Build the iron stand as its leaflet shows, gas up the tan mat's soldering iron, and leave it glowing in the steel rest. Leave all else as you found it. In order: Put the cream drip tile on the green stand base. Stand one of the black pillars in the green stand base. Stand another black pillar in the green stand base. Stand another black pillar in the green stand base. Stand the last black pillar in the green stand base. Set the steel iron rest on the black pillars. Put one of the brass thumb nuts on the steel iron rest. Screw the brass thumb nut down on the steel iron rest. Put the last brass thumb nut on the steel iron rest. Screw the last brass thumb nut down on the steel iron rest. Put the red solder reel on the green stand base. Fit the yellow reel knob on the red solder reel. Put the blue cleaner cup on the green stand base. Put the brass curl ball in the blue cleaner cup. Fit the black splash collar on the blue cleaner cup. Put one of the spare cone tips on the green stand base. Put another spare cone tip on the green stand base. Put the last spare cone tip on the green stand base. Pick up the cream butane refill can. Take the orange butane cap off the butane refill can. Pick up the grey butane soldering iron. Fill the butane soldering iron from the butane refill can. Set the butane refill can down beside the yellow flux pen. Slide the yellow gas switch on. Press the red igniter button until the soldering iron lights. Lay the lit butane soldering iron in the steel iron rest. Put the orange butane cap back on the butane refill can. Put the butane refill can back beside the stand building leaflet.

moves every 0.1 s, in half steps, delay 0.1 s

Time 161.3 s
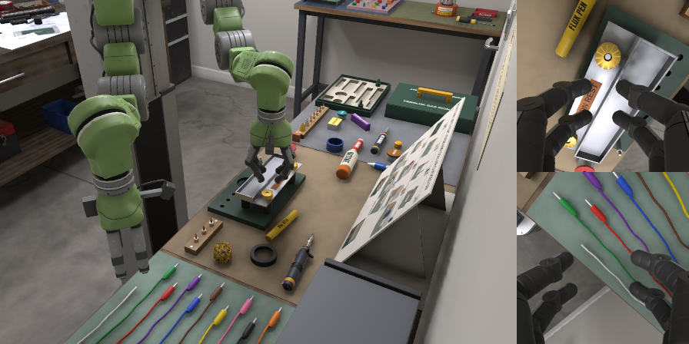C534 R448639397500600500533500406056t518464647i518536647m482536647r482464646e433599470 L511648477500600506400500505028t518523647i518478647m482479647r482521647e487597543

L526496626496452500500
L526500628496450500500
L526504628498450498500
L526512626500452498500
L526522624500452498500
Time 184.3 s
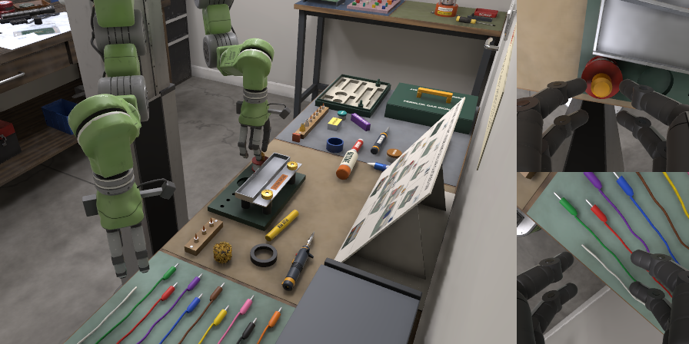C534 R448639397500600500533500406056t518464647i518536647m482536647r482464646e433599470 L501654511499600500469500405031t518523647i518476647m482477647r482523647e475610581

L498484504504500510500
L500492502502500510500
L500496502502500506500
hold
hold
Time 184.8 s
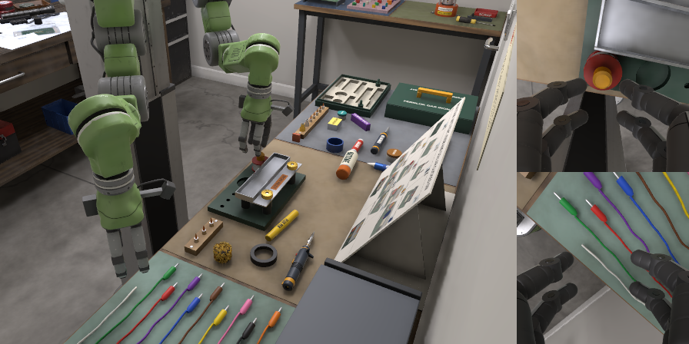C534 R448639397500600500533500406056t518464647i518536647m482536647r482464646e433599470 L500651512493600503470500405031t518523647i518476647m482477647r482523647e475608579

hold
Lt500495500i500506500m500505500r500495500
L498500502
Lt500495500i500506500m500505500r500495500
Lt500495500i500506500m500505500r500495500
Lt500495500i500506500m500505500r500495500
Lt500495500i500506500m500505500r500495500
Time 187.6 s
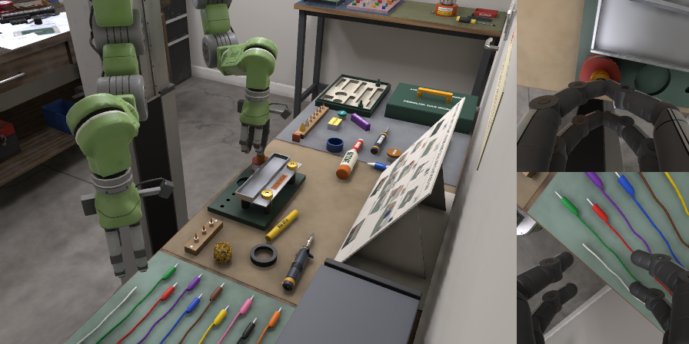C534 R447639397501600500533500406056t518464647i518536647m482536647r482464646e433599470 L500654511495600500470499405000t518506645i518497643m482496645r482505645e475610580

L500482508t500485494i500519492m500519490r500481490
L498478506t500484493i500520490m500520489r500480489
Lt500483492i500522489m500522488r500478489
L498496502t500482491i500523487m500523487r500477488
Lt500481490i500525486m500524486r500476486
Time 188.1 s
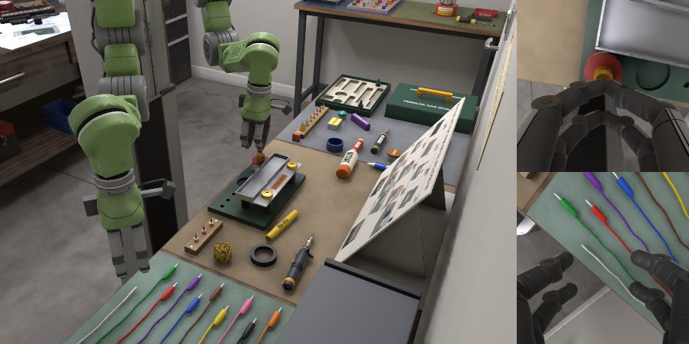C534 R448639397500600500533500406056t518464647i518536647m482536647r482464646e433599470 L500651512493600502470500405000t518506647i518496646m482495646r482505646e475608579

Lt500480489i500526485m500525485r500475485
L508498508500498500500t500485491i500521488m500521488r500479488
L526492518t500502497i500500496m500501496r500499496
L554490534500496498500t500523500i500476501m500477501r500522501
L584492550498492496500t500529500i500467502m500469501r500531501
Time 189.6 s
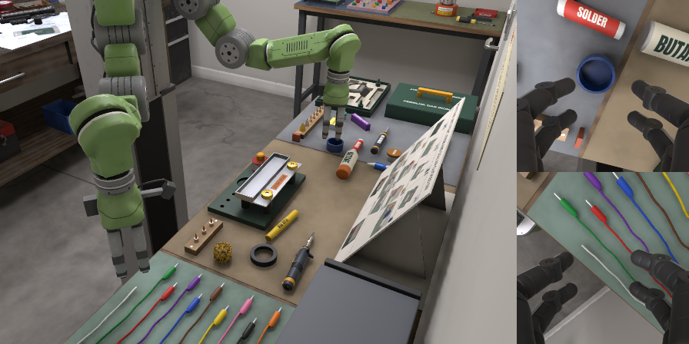C534 R448639397500600500533500406056t518464647i518536647m482536647r482464646e433599470 L558656544499600499487499401055t518535647i518465647m482465647r482535646e488605571

hold
L498500500500500498500
hold
hold
hold
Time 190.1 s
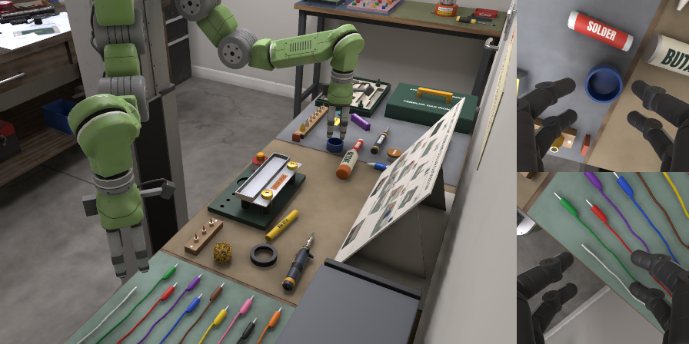C534 R448639397500600500533500406056t518464647i518536647m482536647r482464646e433599470 L559655545500600500487500401054t518535647i518465647m482465647r482535646e488605571

L500506502e502516500
L500516500e502518500
L500528500
L502532500
L500536500
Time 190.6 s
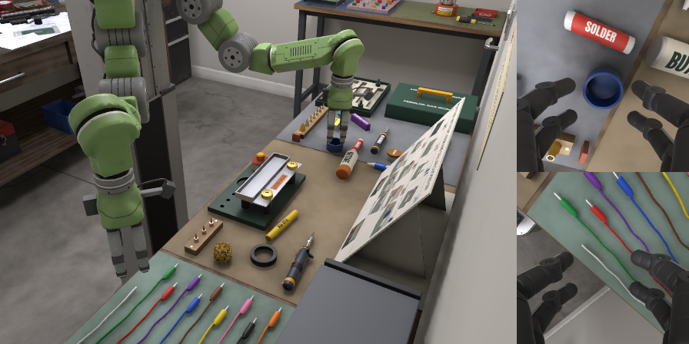C534 R448639397500600500534500406056t518464647i518536647m482536647r482464646e433600469 L560660544500600500487500401054t518535647i518465647m482465647r482535646e488608571

L498534500
L498526502
L498516502
hold
hold
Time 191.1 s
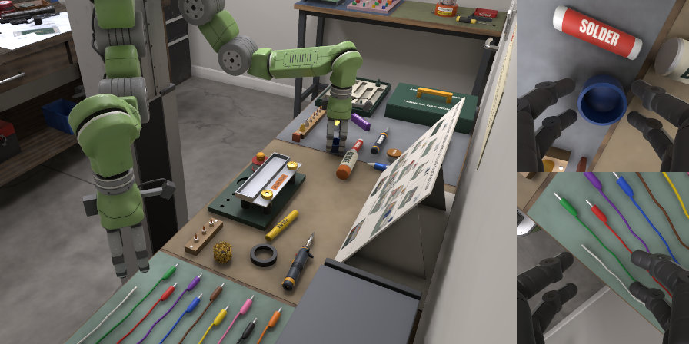C534 R448639397500600500533500406056t518464647i518536647m482536647r482464646e433600469 L560667544500600500487500401054t518535647i518465647m482465647r482535646e488610571

hold
L500500502500498500500t500495500i500506500m500505500r500495500
hold
Lt500495500i500506500m500505500r500495500
Lt500495500i500506500m500505500r500495500
Lt500495500i500506500m500505500r500495500
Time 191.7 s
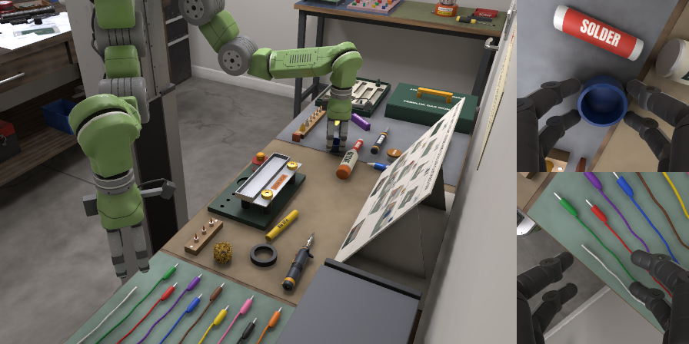C534 R448639397500600500533500406056t518464647i518536647m482536647r482464646e433600469 L560667544500600500488500401042t518529647i518472647m482470647r482530647e488610571

Lt500495500i500506500m500506500r500495500
Lt500495500i500506500m500506500r500495500
Lt500499500i500501499m500506500r500499500
Lt500490497i500516495m500515496r500486496
Lt500479492i500531486m500529487r500471488
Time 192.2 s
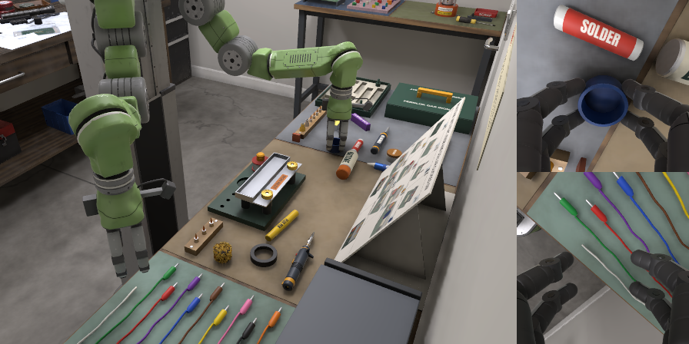C534 R448639397500600500533500406056t518464647i518536647m482536647r482464646e433600469 L560667544500600500488500401034t518526647i518476647m482476647r482526647e488610571

Lt500477491i500532486m500530486r500468487
Lt500480492i500528488m500527488r500472488
L498490502i500527489m500525490r500472489
L498478500
L488462492500502500500
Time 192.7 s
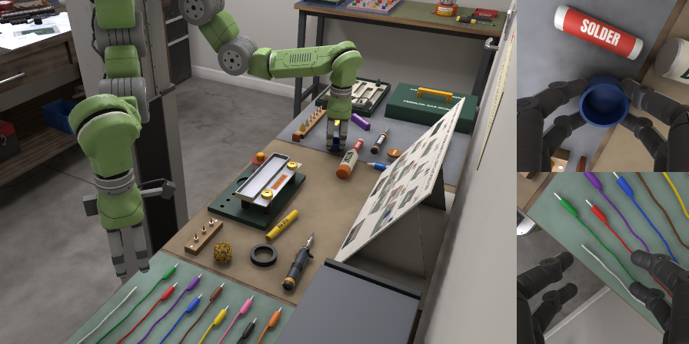C534 R448639397500600500533500406056t518464647i518536647m482536647r482464646e433600469 L560665544500600500488500401029t519523646i518478646m482478646r482524646e488610571

L470448480500506500500
L446444460500508500500
L420450438500512500500t499478491i500531486m500529487r500469486
L402456424500516500500t499476489i500535483m500533484r500465483
L394460418500516502500t499473488i500538481m500536482r500462481
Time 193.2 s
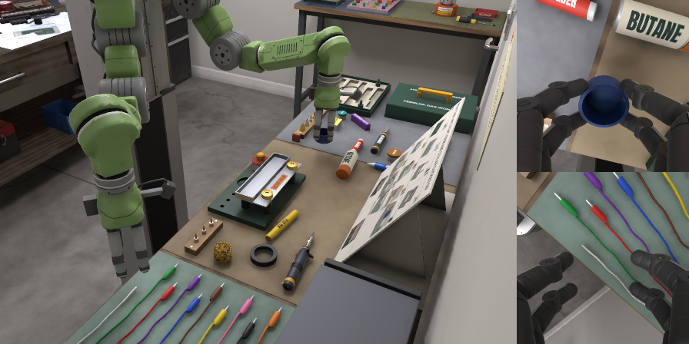C534 R448639397500600500533500406056t518464647i518536647m482536647r482464646e433600469 L544652532501600500479500402029t519523646i518478646m482478646r482524646e480607573

L390462414498516502500
L392464414498518502500m501536481
L390468414498518502500
Re500502500 L388476414500516502500e506484488
L390490416500516502500e508492478
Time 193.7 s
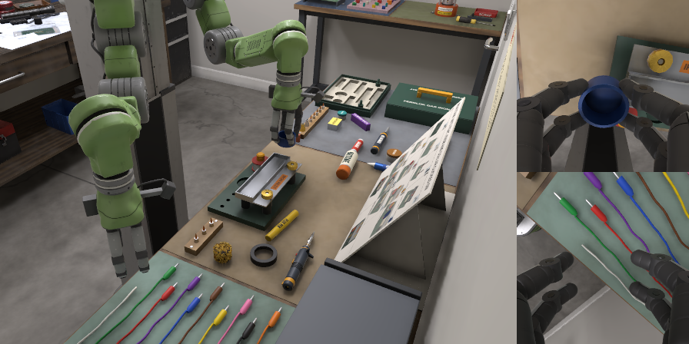C534 R448639397500600500534500406056t518464647i518536647m482536647r482464646e433600469 L516644509501600500464501407028t520522645i518478646m482478646r482524645e478603573

L396502418498516502500e508502468
L412522432498514504500e504512468
Re500500500 L436538450498510504500e502522476
L462552472498506502500
L484560490
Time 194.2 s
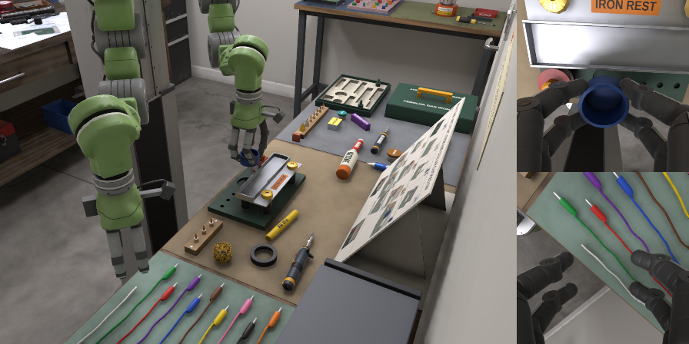C534 R448639397500600500533500406056t518464647i518536647m482536647r482464646e433601469 L497649494500600501455501411028t520522645i518478646m482478646r482524645e479605567

L496554500
L500540504
L500522502i501538481m501536482r501462482
Lt498477490i501534483m501533484r501465484
Lt498482494i502527489m502526489r502473489
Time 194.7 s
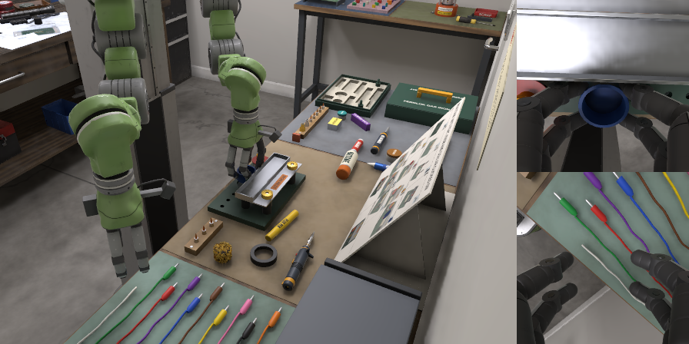C534 R448639397500600500533500406056t518464647i518536647m482536647r482464646e433600469 L496660493500600500454500411028t520522645i518478646m482478646r482524646e479610567

Li502527489m502526489r502473489
L500500504i502527489m502526489r502473489
L500502504498500498500i502527489m502526489r502472489
L500502504496500496500i502527489m502526489r502472489
L498504506494500492500i502527489m502526489r502472489
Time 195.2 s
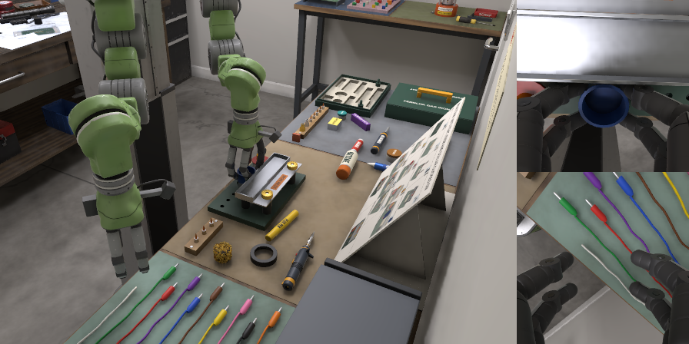C534 R448639397500600500533500406056t518464647i518536647m482536647r482464646e433600469 L496660493501600499454499411029t519523646i518478646m482478646r482524646e479611568

L498508506492500488500i502527489m502526489r502472489
L500512506492500488500i502527489m502526489r502472489
L500514504t498481493i502527489m502526489r502472489
L498510504498500498500i502527489m502526489r502472489
L496506504i502527489m502526489r502472489
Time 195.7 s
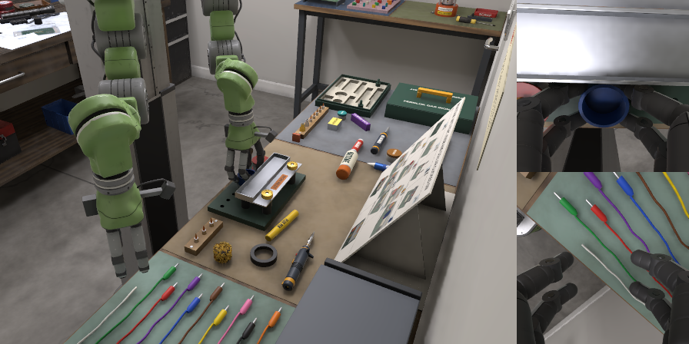C534 R448639397500600500533500406056t518464647i518536647m482536647r482464646e433600469 L496663494508599494454499411029t519523646i518478646m482478646r482524646e477613573

L496502504i502527489m502526489r502472489
L496500504i502527489m502526489r502472489
L496500504500500502500i502527489m502526489r502472489
L498502504502500504500i502527489m502526489r502472489
L502504502504500508500i502527489m502526489r502472489
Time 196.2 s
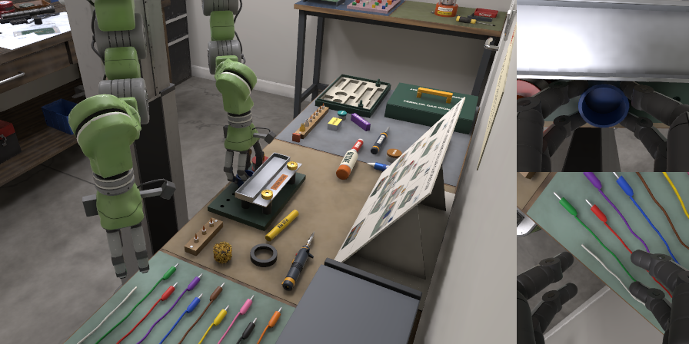C534 R448639397500600500533500406056t518464647i518536647m482536647r482464646e433600469 L495664494507600494454498411029t519523646i518478646m482477646r482524646e477613573

L504506500506500510500i502527489m502526489r502472489
L504504500506500510500i502527489m502526489r502472489
L502502500504500508500i502527489m502526489r502472489
Li502527489m502526489r502472489
L500500502i502527489m502526489r502472489
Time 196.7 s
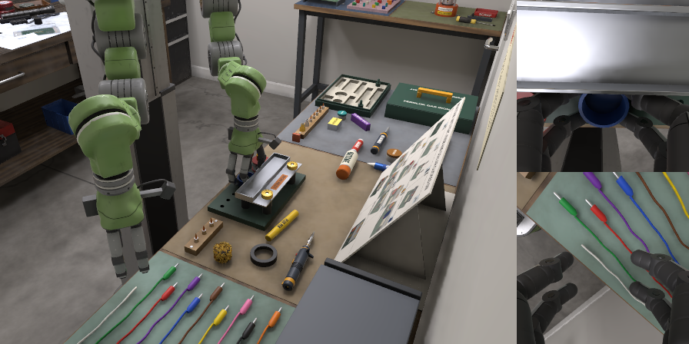C534 R448639397500600500533500406056t518464647i518536647m482536647r482464646e433600469 L496665494500600499454499411029t519523646i518478646m482477646r482524646e478612569

Li502527489m502526489r502472488
Li503527489m503526489r502472488
Li503527489m503526489r503472488
R508502508500494500500t500505500i500495500m500495500r500505500 Lt499490497i501514496m501514496r501485496
R526508518500486500500e502494514 Lt500501500i500501500m500501500r500499500
R552516534500472500500t500505500i500495500m500495500r500505500e506498524 Li500499500m500499500r500501500
R582526552500456500500t500505500i500495500m500495500r500505500e508506532 Lt500501500i500499500m500499500r500501500
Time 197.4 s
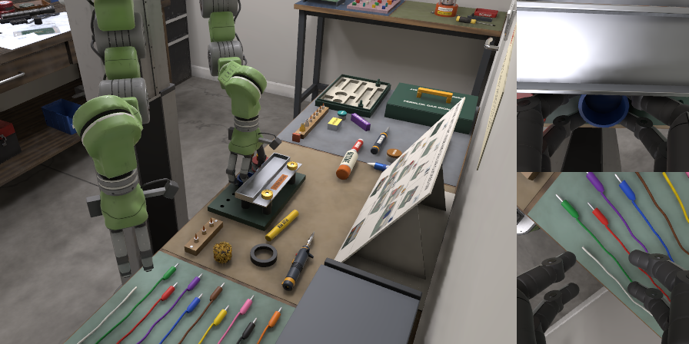C534 R452640399500600500540500408048t518468647i518532647m482533647r482468646e434600472 L496665494500600499454499411032t519525646i518477647m482476646r482525646e478611569

R604536566500446500500t500505499i500493499m500494499r500506499 L500496504t500501500i500499500m500499500r500501500
R614536572500442500500t500515496i500479494m500479495r500521495 L500492504t500502500i500498500m500498500r500502500
R606536580500442498500t500504499i500495499m500495499r500504499 L500480502t499506500i500493500m500494500r500506500
R588532588500446498500t500497501i500505501m500504501r500496501 L498462500t499507500i500492500m500493500r500506500
R558526582500458498500t500492502 L504444506500498500500t499504500i500494500m500495500r500504500
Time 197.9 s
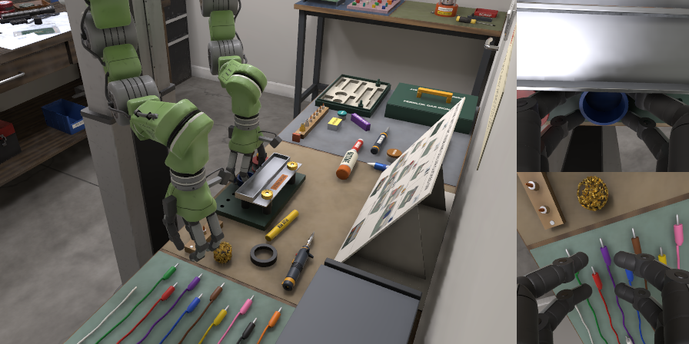C534 R478650417499600500579501438024t518479645i518519644m482520644r482480644e436605480 L496662494500600498454499411042t519530647i518472647m482471647r482530646e478611569

R530516566500472498500 L516430518500494500500t500501500i500498500m500498500r500501500
R512510544502484498500 L538430534500482500500t500499500r500499500
R504502520 L564444552502470500500
L586462568502462500500
L602474580502456500500
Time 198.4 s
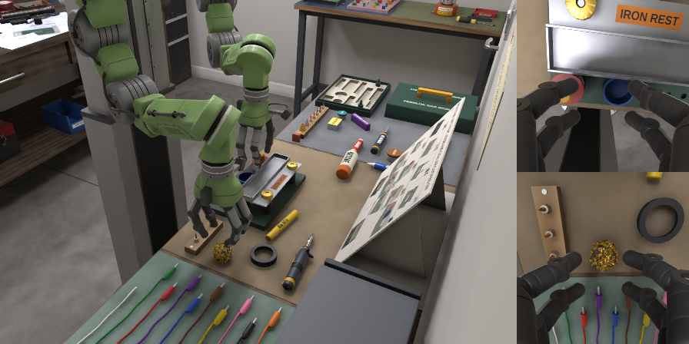C534 R484653429500600500589500454039t518472646i518528646m482528646r482472646e433606484 L504647500500600498465498406048t518532647i518468647m482468647r482532646e478606571

L608482586502452500500
L610486588502450500500
L608488588502452498500
L608486588504452498500
L606486586504452498500
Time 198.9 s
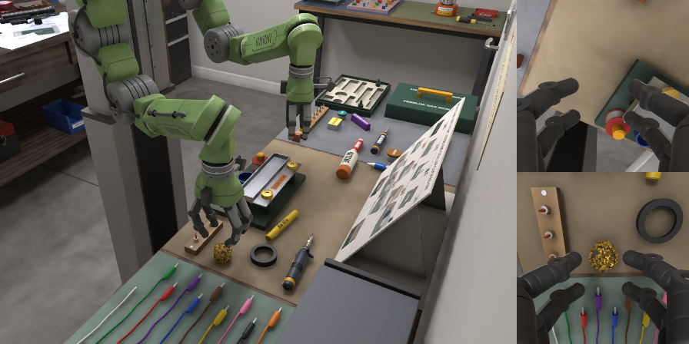C534 R485653429500600501589500454040t518472646i518528646m482528646r482472646e433606484 L531642521499600498506498400047t518531647i518468647m482468647r482532646e479603573

L602486582502454498500
Re500502500 L584490568502462498500e538482488
L562492550502472498500e530482494
Re500502500 L534494530502484498500e518486496
L512498514
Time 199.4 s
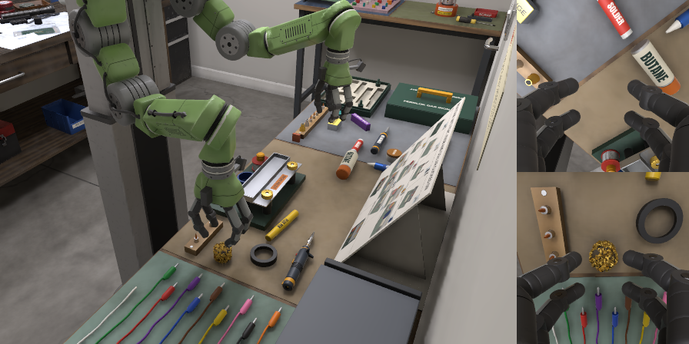C534 R485653429500600501589500454040t518472646i518528646m482528646r482472646e433606484 L555639539500600499541499409047t518531647i518468647m482468647r482532646e487598570

hold
hold
hold
hold
R500508502
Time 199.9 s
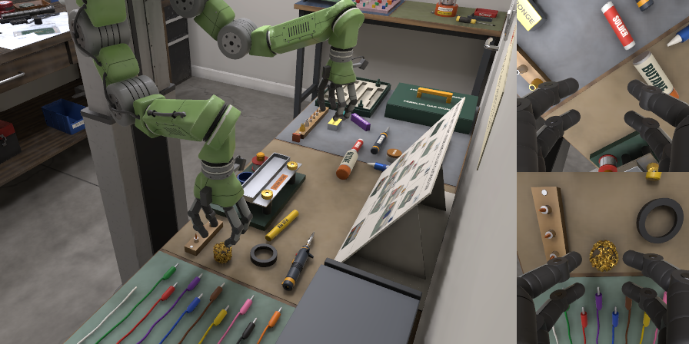C534 R485653429500600501589500454040t518472646i518528646m482528646r482472646e433606484 L556639541500600500544500410047t518531647i518468647m482468647r482532646e488598570

R500516502
R500526500498498498500
R500534500
R498536500
R498534500
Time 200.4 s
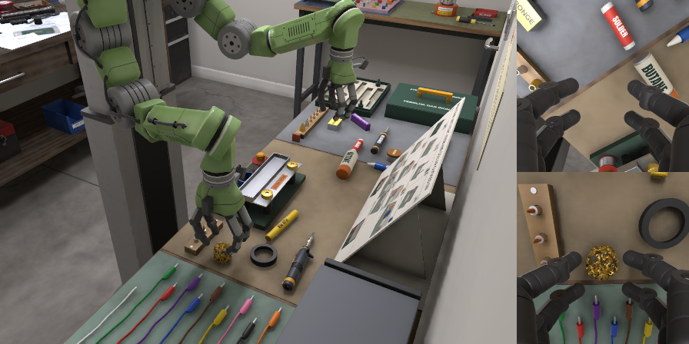C534 R485660429500600500589500454040t518472646i518528646m482528646r482472646e433609484 L557639541500600500544500410047t518531647i518468647m482468647r482532646e488598570

R498526500
R500516500
hold
hold
hold
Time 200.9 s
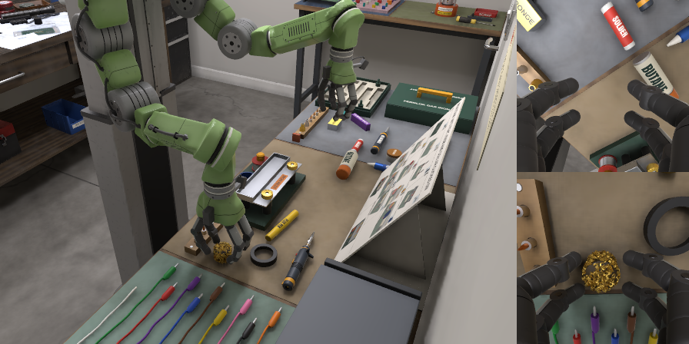C534 R485665428501600500589499454040t518472646i518528646m482528646r482472646e433610485 L557639541500600500544500410047t518531647i518468647m482468647r482532646e488598570

Rt500505500i500495500m500496500r500504500
hold
Rm500496500r500504500
Rt500505500i500495500m500496500r500504500
Ri500495500m500496500r500504500
Rt500504500m500496500r500504500
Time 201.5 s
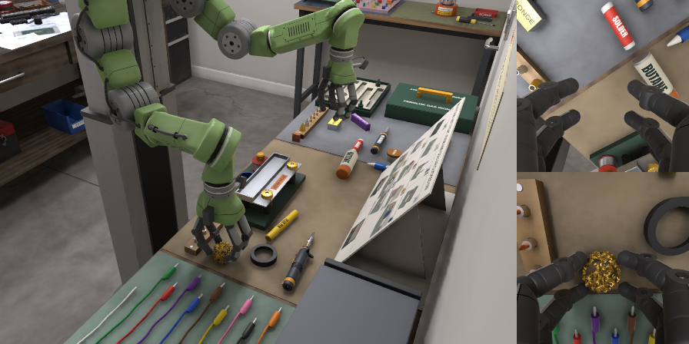C534 R485665428501600500589499454027t518479646i518522646m482523646r482477646e433610485 L557639541500600500544500410047t518531647i518468647m482468647r482532646e488598570

Rt500505500i500495500m500496500r500504500
Ri500495500m500496500r500504500
Rt500499500i500495500m500496500r500504500
Rt500502499i500496499m500496499r500504499
R498500502t500507497i500490496m500490496r500510496
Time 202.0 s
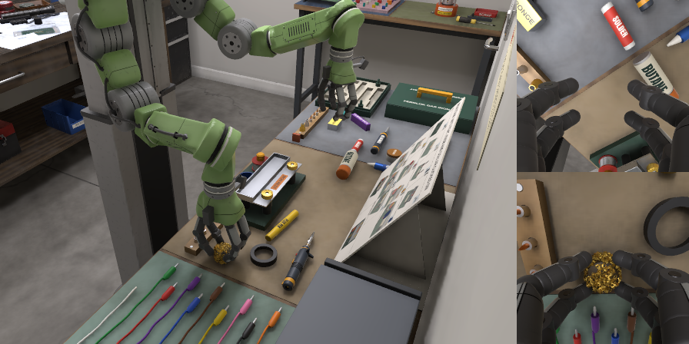C534 R485665428501600500589499454019t518482647i518517647m482519647r482481647e433610485 L557639541500600500544500410047t518531647i518468647m482468647r482532646e488598570

Rt500511496i500487494m500487495r500514495
R500492502t500508497i500490496m500490496r500511496 L500496502
R506482500500496500500m500491497 L504492504500498500500
R520466506500486500500 L510492506500496500500
R542452516500470500500 L516496510500496500500
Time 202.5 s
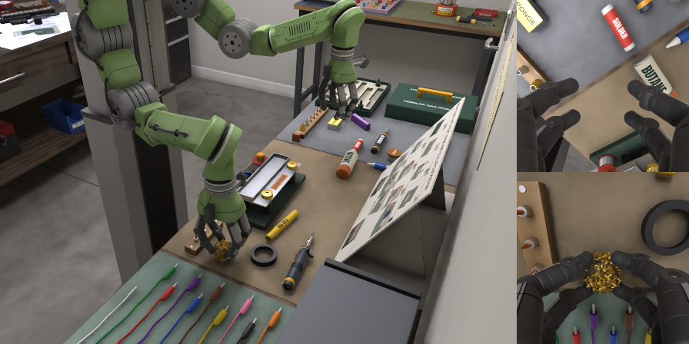C534 R486662429500600500590500456015t519484646i518516646m482517646r482482646e433610484 L557638541500600500544500410047t518531647i518468647m482468647r482532646e489598570

R552442538500454500500 L520500512500496500500
R550440566500438500500 L522504512500494500500
R536442596500430500500 L514504508
R518444616500428500500t500508497i500488495m500489496r500513495 L506502506500498500500
R502452626500428500500t500509497i500487495m500487496r500514495 L498500504
